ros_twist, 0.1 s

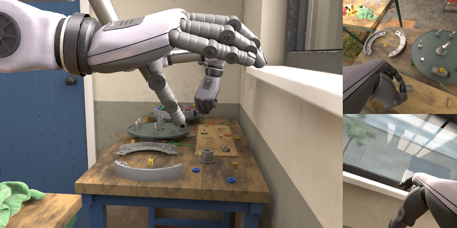R 381 -256 310, 70 26 -67, 71 -17 68, 96, tips 15 -12 123, 26 105 124, 5 106 125, -16 106 122, -40 102 103. L 379 549 139, 18 49 -85, 56 66 50, 10, tips 15 -28 124, 22 -61 125, 5 -45 63, -12 -43 55, -28 -40 51. Base. Camera 374 -624 346, -11 98 -19, 99 11 0

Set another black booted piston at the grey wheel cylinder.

right_twist: {linear: {x: 0.000, y: 0.000, z: 0.000}, angular: {x: 0.00, y: 0.00, z: 0.00}}
right_gripper: {position: 0.096}
right_thumb: {thumb_x: 0.000, thumb_y: 0.000, thumb_z: 0.000}
right_index: {index_x: 0.000, index_y: 0.000, index_z: 0.000}
right_middle: {middle_x: 0.000, middle_y: 0.000, middle_z: 0.000}
right_ring: {ring_x: 0.000, ring_y: 0.000, ring_z: 0.000}
right_little: {little_x: 0.000, little_y: 0.000, little_z: 0.000}
left_twist: {linear: {x: -0.152, y: 0.111, z: -0.073}, angular: {x: 0.48, y: 0.63, z: -0.62}}
left_gripper: {position: 0.000}
left_thumb: {thumb_x: 0.000, thumb_y: 0.000, thumb_z: 0.000}
left_index: {index_x: 0.000, index_y: 0.000, index_z: 0.000}
left_middle: {middle_x: 0.000, middle_y: 0.000, middle_z: 0.000}
left_ring: {ring_x: 0.000, ring_y: 0.000, ring_z: 0.000}
left_little: {little_x: 0.000, little_y: 0.000, little_z: 0.000}
cmd_vel: {linear: {x: 0.000, y: 0.000}, angular: {z: 0.00}}
